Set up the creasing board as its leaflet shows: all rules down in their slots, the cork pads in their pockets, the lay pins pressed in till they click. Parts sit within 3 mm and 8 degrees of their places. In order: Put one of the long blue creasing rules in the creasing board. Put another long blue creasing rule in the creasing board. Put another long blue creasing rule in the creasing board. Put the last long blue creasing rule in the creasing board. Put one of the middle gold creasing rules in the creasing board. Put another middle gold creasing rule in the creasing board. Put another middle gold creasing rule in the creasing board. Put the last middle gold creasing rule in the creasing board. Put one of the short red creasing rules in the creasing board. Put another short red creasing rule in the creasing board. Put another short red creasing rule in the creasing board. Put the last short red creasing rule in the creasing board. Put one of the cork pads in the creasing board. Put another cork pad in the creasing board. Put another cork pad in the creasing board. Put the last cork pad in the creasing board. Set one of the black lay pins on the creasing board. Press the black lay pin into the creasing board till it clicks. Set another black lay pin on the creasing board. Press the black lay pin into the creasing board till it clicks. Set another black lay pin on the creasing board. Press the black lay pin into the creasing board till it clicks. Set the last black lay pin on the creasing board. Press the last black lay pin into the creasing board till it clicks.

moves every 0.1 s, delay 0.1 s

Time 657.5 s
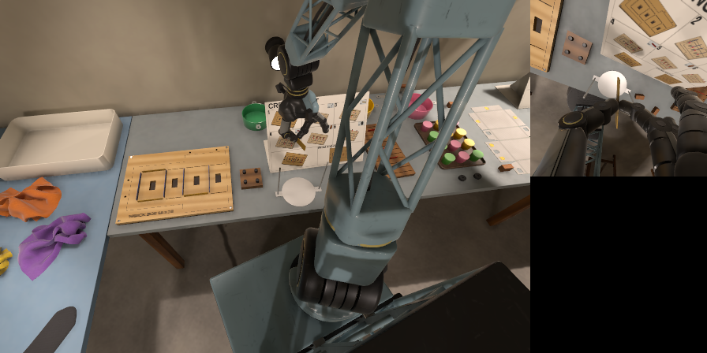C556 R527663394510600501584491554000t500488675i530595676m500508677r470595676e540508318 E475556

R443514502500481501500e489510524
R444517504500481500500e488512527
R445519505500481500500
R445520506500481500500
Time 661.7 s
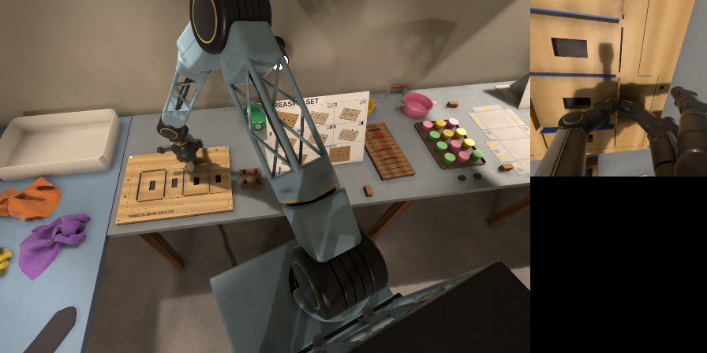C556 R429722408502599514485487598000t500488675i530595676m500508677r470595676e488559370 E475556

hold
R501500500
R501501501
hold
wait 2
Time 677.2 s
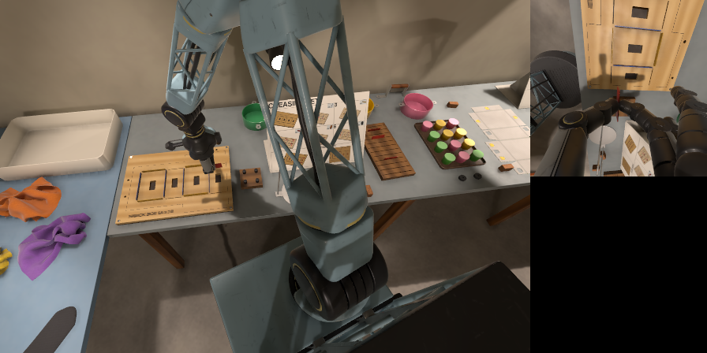C556 R454684379508599509485492598000t500489675i530595676m500509677r470594676e502520332 E475556

R449525491
R449526490
R450527491501500500500
R452529491
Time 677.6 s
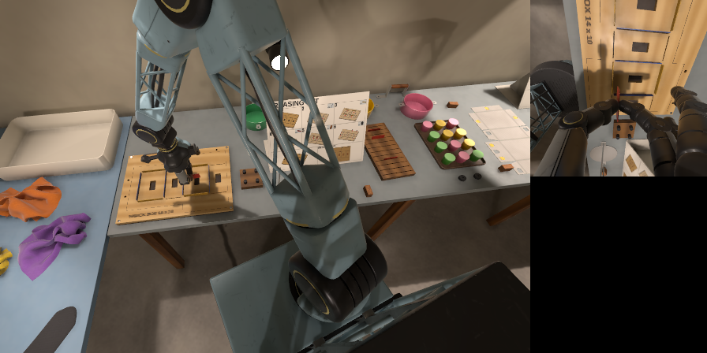C556 R433695375508599510485492599000t500489675i530595676m500509677r470594676e485530337 E475556

R457532492
R465534494
R476530496
R486524497
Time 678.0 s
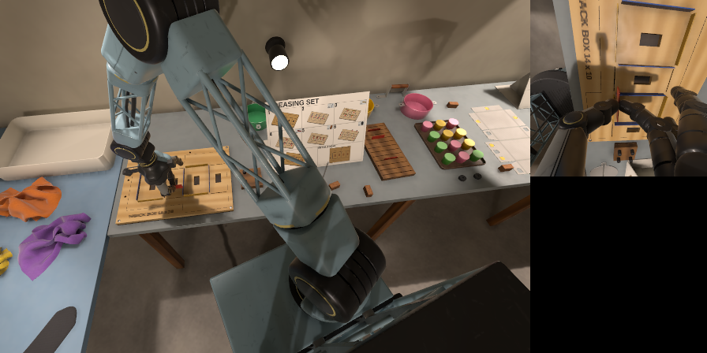C556 R415708372509599510485491599000t500489675i530595676m500509677r470594676e468543339 E475556

R495516498e491512504
R499510499
R500505501
R500503500
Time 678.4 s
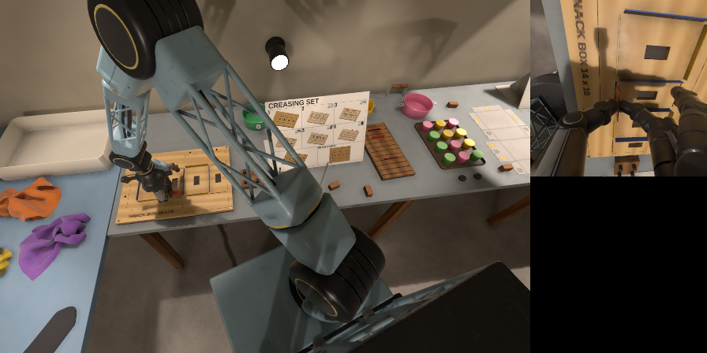C556 R411716370509599510485491598000t500489675i530595676m500509677r470594676e462549340 E475556

hold
R501501501
hold
hold
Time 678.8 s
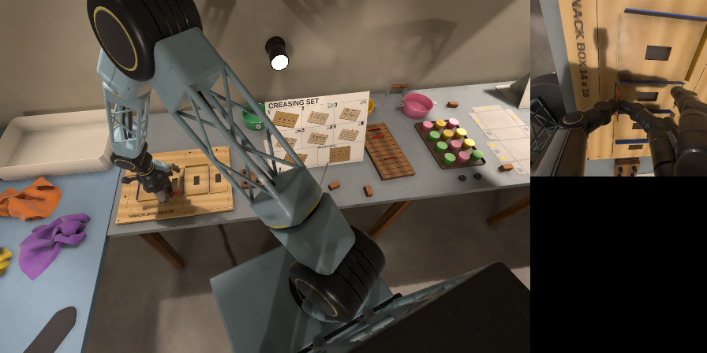C556 R411717371508599511485491598000t500489675i530595676m500509677r470594676e462549340 E475556

hold
R501503498502500500500
R501507497504500500500
R500508496
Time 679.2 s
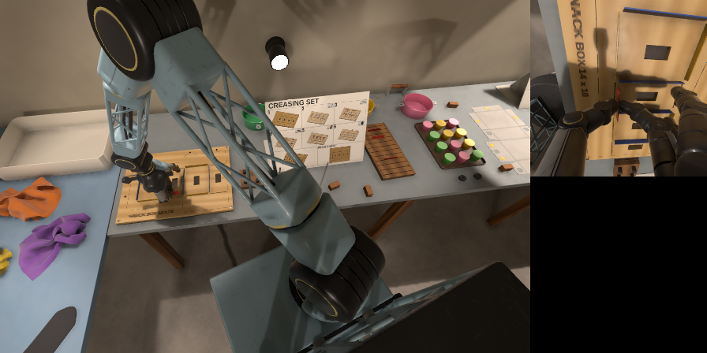C556 R411717371508599511485490598000t500489675i530595676m500509677r470594676e461550339 E475556

R500506498
R501504501
R501504500
R499504499
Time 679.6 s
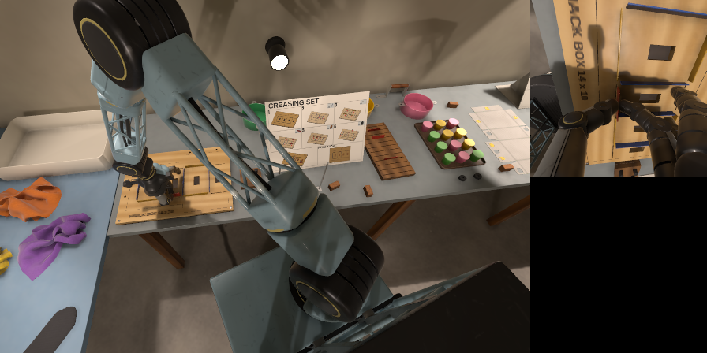C556 R411720370508599514485487598000t500489675i530595676m500509677r470594676e458551337 E475556

R498504499
R499504500500500503500
R501504500499500505500
R502502500
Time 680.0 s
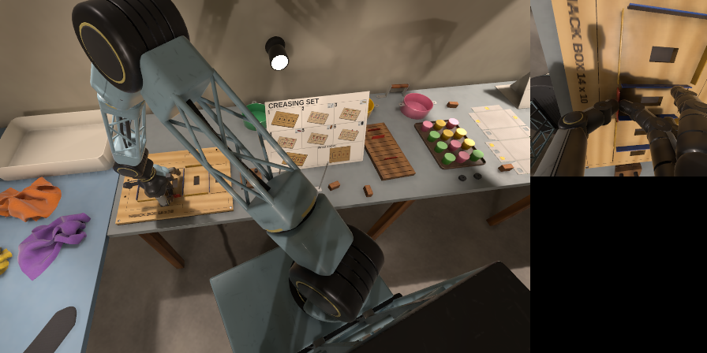C556 R411722370507599514485487598000t500489675i530595676m500509677r470594676e457552337 E475556

R501501501500500502500
R500500500
hold
hold
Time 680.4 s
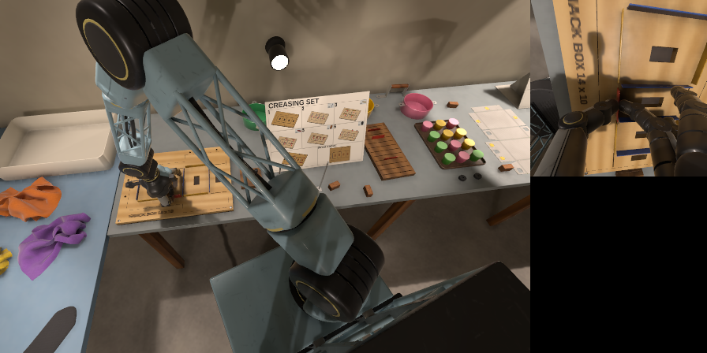C556 R411722370503599514485487598000t500489675i530595676m500509677r470594676e458551338 E475556

hold
Rt500506498m500492497
R501500501t500499500m500499500
Rm500501500
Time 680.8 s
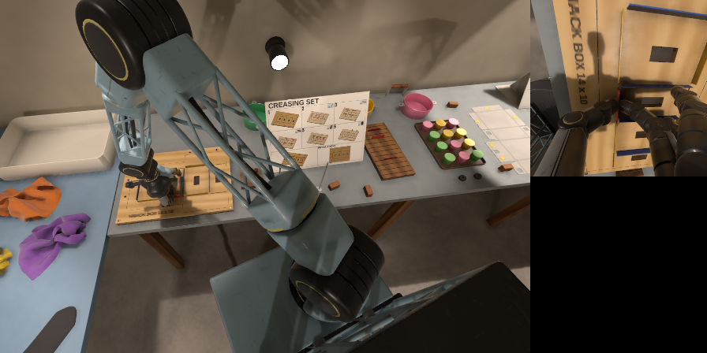C556 R411722370503599514485487598000t500489675i530595676m500509677r470594676e458551338 E475556

Rt500499500
Rm500501499
Rt500498500i500502499r500502499
Rt500494500i500505497m500505500r500506498
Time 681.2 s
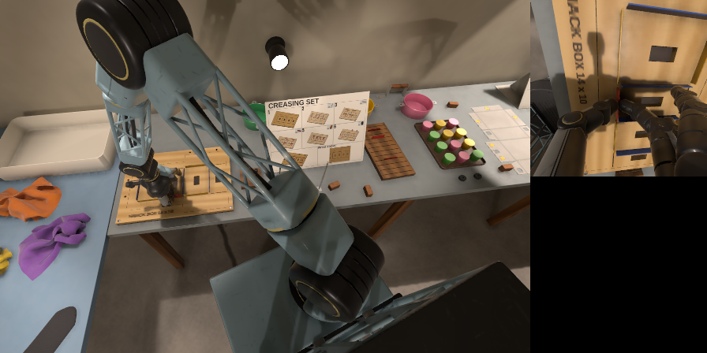C556 R411722370503599514485487598000t500488675i530595676m500511678r470594676e458551338 E475556

Rt500492500i500517491m500506500r500518491
Rt500491500i500519489r500518490
Rt500492501i500519488r500516490
R500497500t500493501i500513490m500501500r500515489
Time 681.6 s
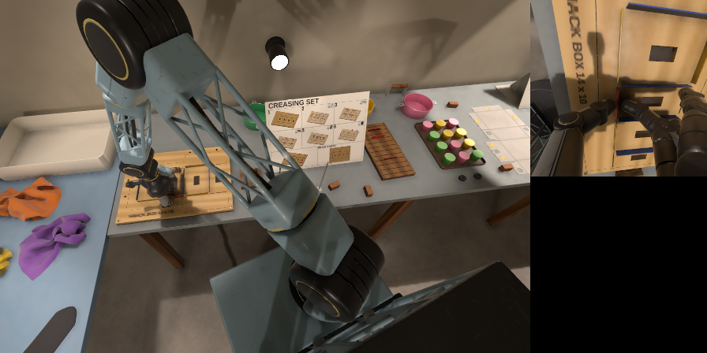C556 R411722370503599514485487598010t500483675i530609669m500516678r470608669e458551338 E475556

R499492499i500510492
R502484499t500502501i500507494m500497501r500508493
R507476500
R515468502t500505500m500497500
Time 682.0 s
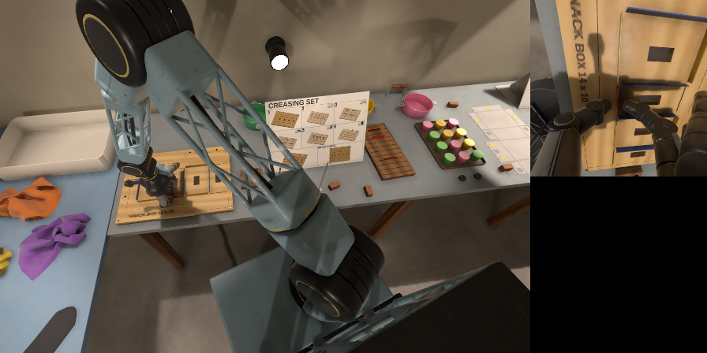C556 R412719370503599514485487598016t500477676i530623659m500517678r470622659e460549337 E475556

R523461502t500505500
R533459503499500500500t500504499m500494498r500500501
R542462504t500501500m500499500r500501500e546467498
R548467505t500501499m500498499
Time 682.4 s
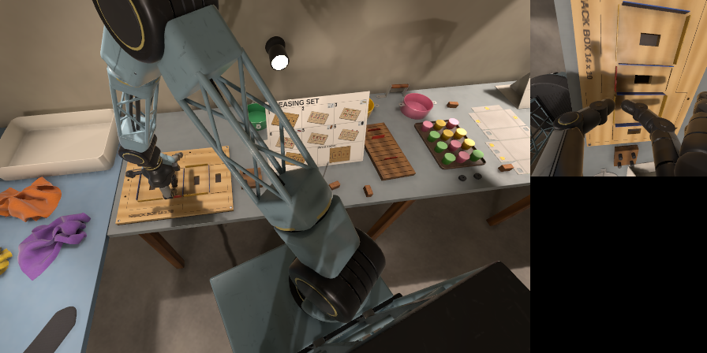C556 R420704371503599514485487598007t500483676i530625657m500513678r470624657e472537335 E475556

R550471504t500501500m500502501
R551473504499499500500
R552474504
R553474506498500499500m500501500
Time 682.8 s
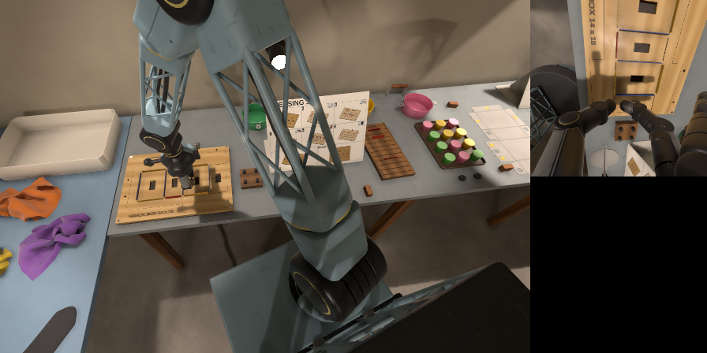C556 R440692372502599513485487598006t500484676i530625657m500513678r470624658e491524332 E475556

R553474505
R553475505
R553475505499500500500
R553476505
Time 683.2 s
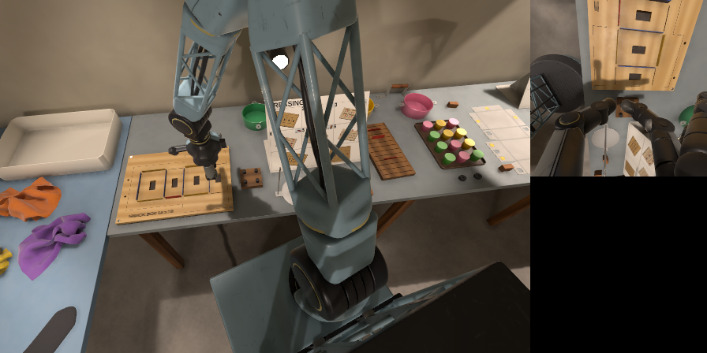C556 R462681374502599512485488598006t500484676i530625657m500513678r470624658e509515325 E475556

R554478506
R554480505499500499500
R555481505
R555482506499500499500
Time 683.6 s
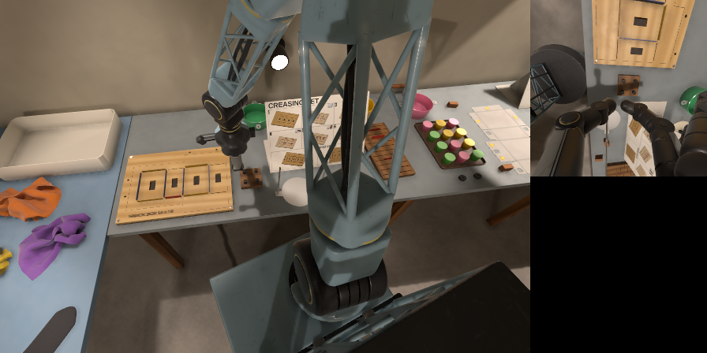C556 R484672376501599511485489598006t500484676i530625657m500513678r470624658e524508315 E475556

R556483506
R556485507499500500500
R556487507499499500500
R557489506
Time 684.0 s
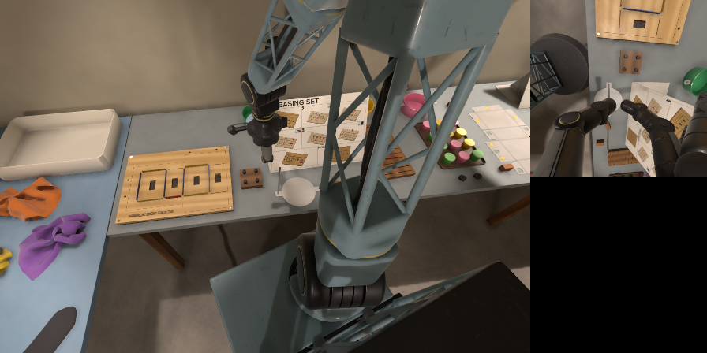C556 R506665379501599510484490598006t500484676i530625657m500513678r470624658e533505305 E475556

R557491506499500499500
R558492507499500499500
R558494508499500499500
R558495508499500499500
